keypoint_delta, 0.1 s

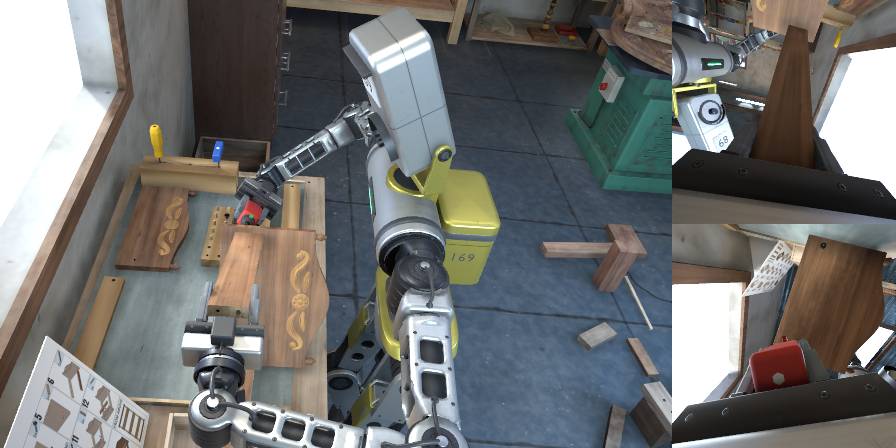R -107 971 1074, -19 -13 -97, 87 45 -23, 42. L -84 712 614, -1 -4 100, -100 0 -1, 60. Base. Camera 1166, 7 67 74, 99 -11 0

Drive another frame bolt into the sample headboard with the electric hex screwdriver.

R500496493511501498493492503 L500500504510501500490501500 B500500500
